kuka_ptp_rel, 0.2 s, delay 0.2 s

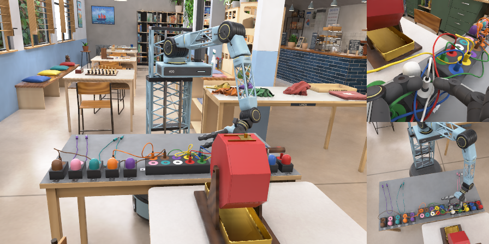R joints -22 72 -6 85 93 -55 60, 865 8 76, 47 -75 -47, -83 -55 6, 18, tips 0 -21 158, 30 124 158, 0 20 160, -30 123 158. Torso joints 640. Base. Camera 1984 -549 614, -91 29 -31, 30 95 4

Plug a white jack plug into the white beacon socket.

PTP_REL {A1 3.30, A2 -2.27, A3 2.75, A4 0.54, A5 2.31, A6 3.54, A7 -7.87}
GRIP(16.4)
SET_thumb({thumb_x 0.0, thumb_y 1.2, thumb_z 0.6})
SET_index({index_x 0.0, index_y 0.7, index_z -1.2})
